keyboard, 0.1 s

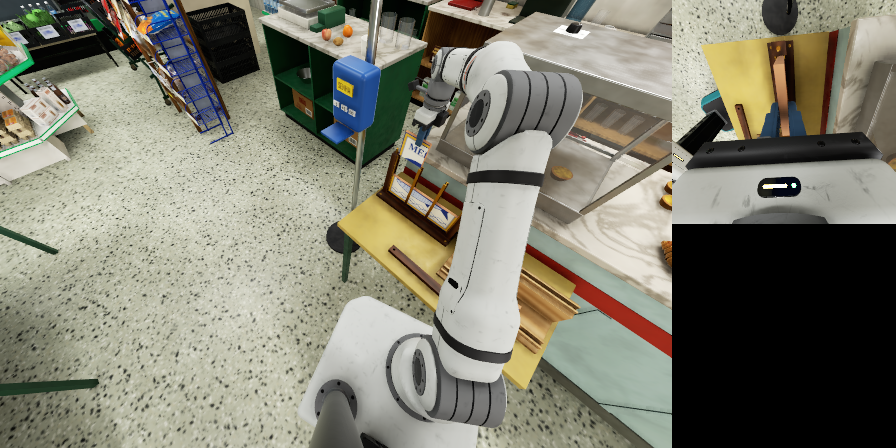R 284 483 637, 1 100 1, 73 -1 69, 12. Base. Camera 812, 0 84 54, 100 0 0

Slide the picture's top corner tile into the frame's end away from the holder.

> f1 x12
